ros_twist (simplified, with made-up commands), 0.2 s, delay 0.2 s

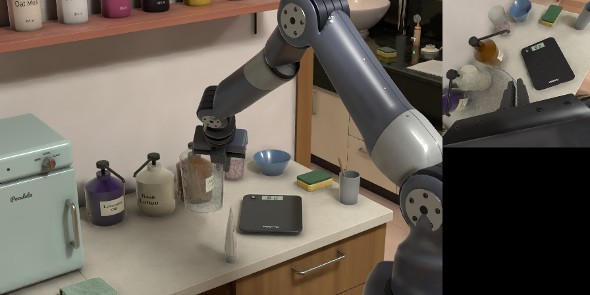R 503 -455 166, 8 -57 -82, -100 -5 -6, 7. Camera 176 1042 827, 20 -91 -37, -98 -21 -2

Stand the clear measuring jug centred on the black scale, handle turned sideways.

twist: {linear: {x: -0.054, y: -0.064, z: 0.003}, angular: {x: 0.01, y: 0.02, z: 0.72}}
gripper: {position: 0.001}
